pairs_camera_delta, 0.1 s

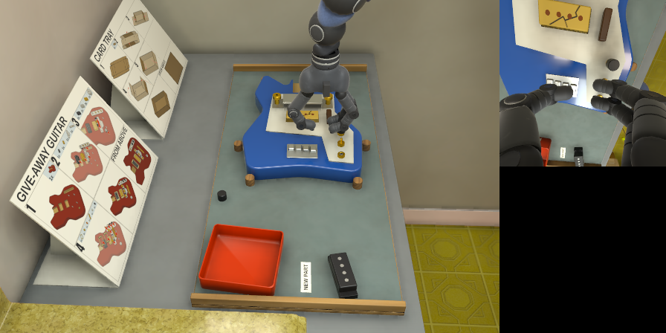R 173 -93 1290, 5 75 66, 100 -4 -3, 29, tips 0 -27 159, 15 25 160, -15 25 160. Base. Camera 911, -5 -74 -67

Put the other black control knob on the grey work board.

position x=+31 y=-15 z=+12 rotation rx=-0.1 ry=+0.0 rz=-0.7 thumb thumb_x=+0 thumb_y=+0 thumb_z=+0 index index_x=+0 index_y=-1 index_z=+0 middle middle_x=+0 middle_y=+0 middle_z=+0 | base forward=+0 left=+0 turn_left=+0.0
